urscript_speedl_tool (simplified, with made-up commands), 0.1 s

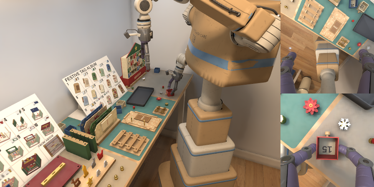R 181 643 1155, -33 94 -6, -18 0 98, 40, tips 0 -29 146, 0 28 146. L 9 299 828, 0 100 0, -14 0 99, 126, tips 0 75 146, 0 -74 147. Base. Camera 679, -2 49 87, 100 5 0

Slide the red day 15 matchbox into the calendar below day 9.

right: speedl(in_tool([0.021, 0.036, -0.116, 0.21, 0.08, -0.57]), a=5)
right: rq_move(205)
right: set_thumb([0.000, 0.014, -0.003])
right: set_index([0.000, -0.011, -0.002])
left: speedl(in_tool([-0.005, -0.005, -0.002, 0.00, 0.00, 0.00]), a=5)
left: rq_move(0)
left: set_thumb([0.000, 0.000, 0.000])
left: set_index([0.000, 0.000, 0.000])
set_base([0.000, 0.000, 0.00])
